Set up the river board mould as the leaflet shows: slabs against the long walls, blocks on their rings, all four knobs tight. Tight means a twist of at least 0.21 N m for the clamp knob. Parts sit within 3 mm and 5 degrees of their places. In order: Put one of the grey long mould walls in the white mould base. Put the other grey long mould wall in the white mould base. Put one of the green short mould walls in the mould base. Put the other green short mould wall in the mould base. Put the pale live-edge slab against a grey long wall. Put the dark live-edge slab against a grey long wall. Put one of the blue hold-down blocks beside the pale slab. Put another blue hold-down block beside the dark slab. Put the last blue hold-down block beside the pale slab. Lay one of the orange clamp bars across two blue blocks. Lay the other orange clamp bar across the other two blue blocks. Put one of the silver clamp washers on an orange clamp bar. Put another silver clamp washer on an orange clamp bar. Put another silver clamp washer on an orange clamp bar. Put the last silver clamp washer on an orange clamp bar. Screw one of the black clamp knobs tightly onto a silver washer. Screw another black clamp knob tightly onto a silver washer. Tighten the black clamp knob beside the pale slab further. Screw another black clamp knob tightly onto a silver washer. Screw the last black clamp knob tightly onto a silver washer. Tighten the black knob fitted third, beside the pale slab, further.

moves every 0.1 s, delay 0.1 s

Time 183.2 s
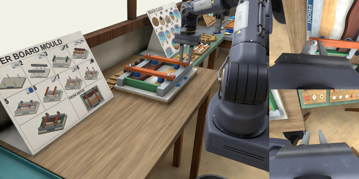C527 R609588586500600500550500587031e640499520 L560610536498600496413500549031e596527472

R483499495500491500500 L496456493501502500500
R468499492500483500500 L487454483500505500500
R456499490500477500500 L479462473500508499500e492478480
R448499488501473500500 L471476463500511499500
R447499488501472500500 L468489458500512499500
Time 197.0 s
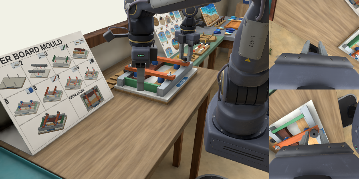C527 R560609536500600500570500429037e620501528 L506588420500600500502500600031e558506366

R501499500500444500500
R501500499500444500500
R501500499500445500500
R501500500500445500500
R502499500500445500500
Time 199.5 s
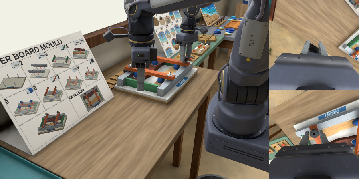C527 R560609536500600500430500429037e626508542 L506588420500600500502500600031e558506366

hold
hold
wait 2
R501499500500522500500
R501499500500543500500
R501499500500555500500
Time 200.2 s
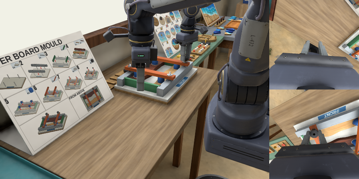C527 R560609536500600500423500436029e625508541 L506588420500600500502500600031e558506366

R501499500500555500500
R501499499500555500500
R501499499500555500500
R501499499500555500500
R501499499500556500500
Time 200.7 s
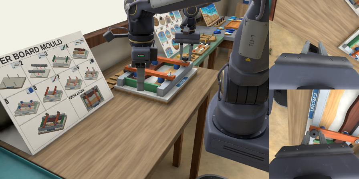C527 R560609536500600500404500527029e624505537 L506588420500600500502500600031e558506366

R500499500500556500500
R500499500500555500500
R500499500500555500500
R500499500500555500500
R500499500500555500500
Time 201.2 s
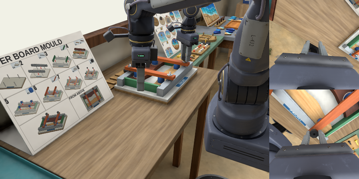C527 R560609536500600500470500595029e623503534 L506588419500600500502500600031e558506366

R500499500500556500500
R500499500500555500500e499499498
R500499500500555500500
R500499500500556500500
R500499500500555500500
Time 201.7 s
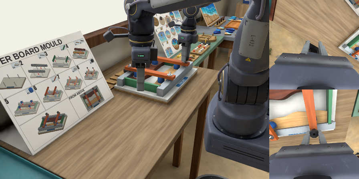C527 R560609536500600500562500578029e622502532 L506588419500600500502500600031e558506366

R500499500500555500500
R500499500500556500500
R500499500500556500500
R501499500500555500500
R501499500500556500500
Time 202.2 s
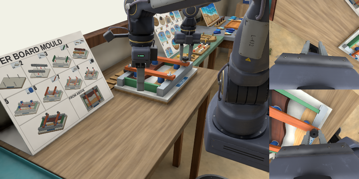C527 R560609536500600500600500492029e621501530 L506588419500600500502500600031e558506366

R501499500500556500500
R501499500500556500500
R501499500500555500500
R501499500500554500500
R501499500500551500500
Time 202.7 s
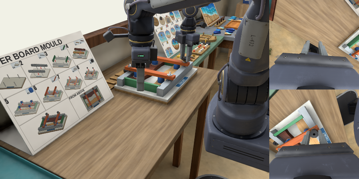C527 R560609536500600500548500413029e620500527 L506588419500600500502500600031e558506366

R501499500500533500500
R501499500500513500500
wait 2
R501499500500500500515
R501499500500500500508
hold
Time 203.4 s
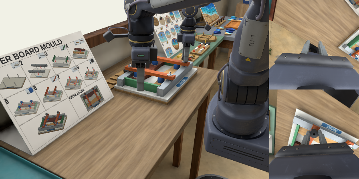C527 R560609536500600500501500400029e619500526 L506588419500600500502500600031e558506366

hold
R501499499500496500500
R501499499500478500500
R501500500500459500500e504503507
R502500500500448500500
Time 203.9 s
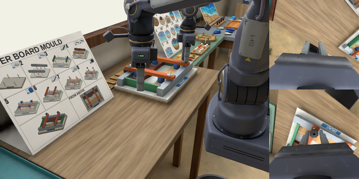C527 R560609536500600500513500401037e619500526 L506588419500600500502500600031e558506366

R501500500500446500500
R501499499500444500500
R501499500500445500500
R501499500500445500500
R501500500500445500500
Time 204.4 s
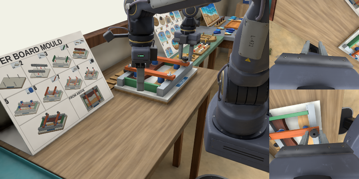C527 R560609536500600500588500453037e621501529 L506588419500600500502500600031e558506366

R501500500500445500500
R501500500500445500500
R501499499500445500500
R501499499500445500500
R501499500500445500500
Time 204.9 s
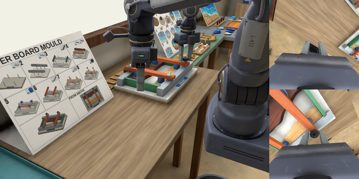C527 R560609536500600500588500548037e622502531 L506588419500600500502500600031e558506366

R501500500500444500500
R501500500500444500500
R501500499500444500500
R501499500500445500500
R501499500500444500500e503504508
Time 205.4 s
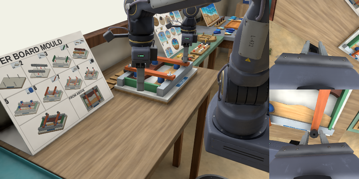C527 R560609536500600500510500600037e623503533 L506588419500600500502500600031e558506366

R501499500500445500500
R501499500500445500500
R501499500501444500500
R501500499501445500500
R501500499500444500500
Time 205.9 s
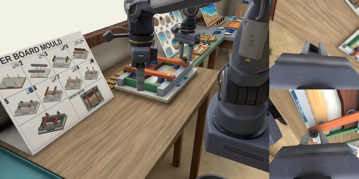C527 R560609536500600500423500563037e624505536 L506588419500600500502500600031e558506366

R501500500500444500500
R501499500500444500500
R501499499500444500500
R501499500500445500500e504506509
R501500500500448500500
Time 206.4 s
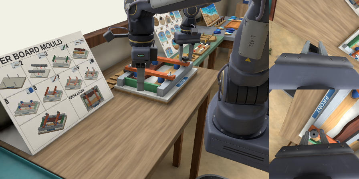C527 R560609536500600500405500470037e625506539 L506588419500600500502500600031e558506366

R501500500500466500500
R501499499500487500500
hold
R501499499500500500463
hold
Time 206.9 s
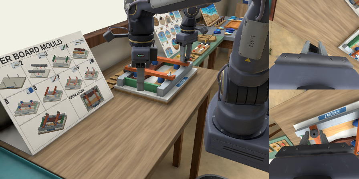C527 R560609536500600500430501428037e626508542 L506588419500600500502500600031e558506366

hold
hold
hold
hold
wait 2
R501500500500522501500
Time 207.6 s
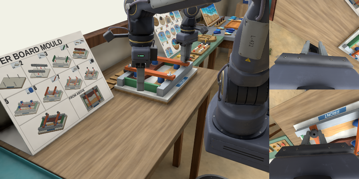C527 R560609536500600500430501428029e626508542 L506588420500600500502500600031e558506366

R501500500500544501500
R501500500500554500500
R501500500500554500500
R501500500500556501500
R501500500500556501500
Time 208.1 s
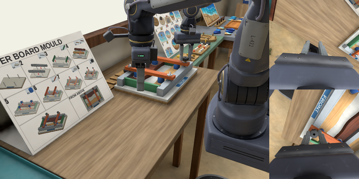C527 R560609536500600500400500498029e625506539 L506588419500600500502500600031e558506366

R501500500500556500500
R501500500500554500500
R501500500500555500500
R501500500501555500500
R501500500501556500500
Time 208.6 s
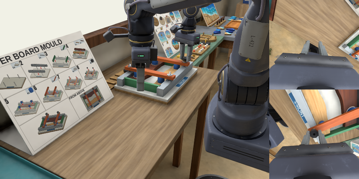C527 R560609536500600500443500582029e623504536 L506588419500600500502500600031e558506366

R501500500500556500500
R501500500500555500500
R501500500501556500500
R501500500501556500500
R501500500500555500500
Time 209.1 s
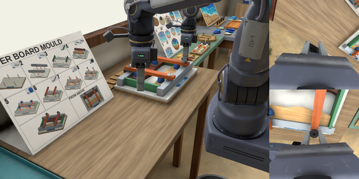C527 R560609536500600500536500593029e622503533 L506588419500600500502500600031e558506366

R501500500500556500500
R501500500500555500500e498499499
R501500500500556500500
R501500500500556500500
R501500500500555500500
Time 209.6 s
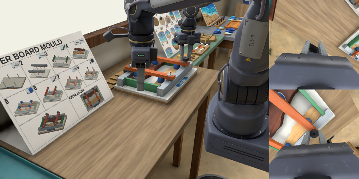C527 R560609536500600500598500521029e621502531 L506588419500600500502500600031e558506366

R501500500500555500500
R501500500500556500500
R501500500500556500500
R501500500500556500500
R501500500500555500500
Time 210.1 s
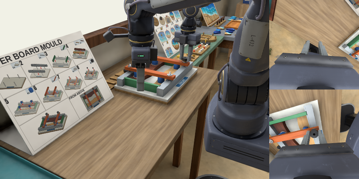C527 R560609536500600500578500438029e620501528 L506588419500600500502500600031e558506366

R501500500500556500500
R501500500500553500500
R501500500500533500500
R501500500500513500500
hold
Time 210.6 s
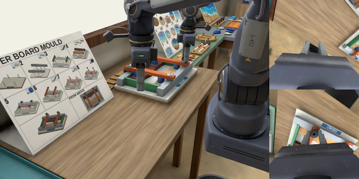C527 R560609536500600500502500400029e619500526 L506588419500600500502500600031e558506366

hold
R501500500500500500514
R501500500500500500508
hold
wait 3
R500499499500496500500
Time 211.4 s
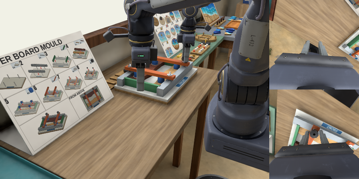C527 R560609536500600500501500400037e619500526 L506588419500600500502500600031e558506366

R500499499500478500500
R501499500500458500500
R502499500500447500500
R501499500500444500500
R501500500500445500500
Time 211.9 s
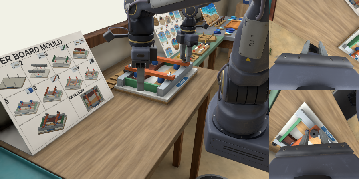C527 R560609536500600500548500412037e619500527 L506588419500600500502500600031e558506366

R501500500500444500500e504504508
R501500499500445500500
R501499500500446500500
R501499500500444500500
R501499500500444500500
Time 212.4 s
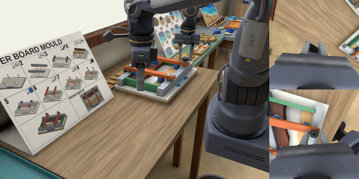C527 R560609536500600500600500490037e621502530 L506588420500600500502500600031e558506366

R501500499500445500500
R501500499500445500500
R501500500500444499500
R501499500500444500500
R501499500500446500500
